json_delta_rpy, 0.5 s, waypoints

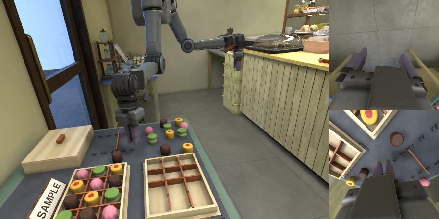R 4 -668 1000, 0 -1 -100, -94 35 0, 14. L 541 286 1037, 0 0 -100, 0 -100 0, 94. Base. Camera 231 -1260 1369, -16 91 -39, 99 14 -8

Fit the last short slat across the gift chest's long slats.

{"right": {"position": {"x": -95.6, "y": 87.0, "z": -0.9}, "rotation": {"roll": 0.2, "pitch": 0.0, "yaw": 33.0}}, "base": {"forward": -0.1, "left": 0.0, "turn_left": 0.0}}
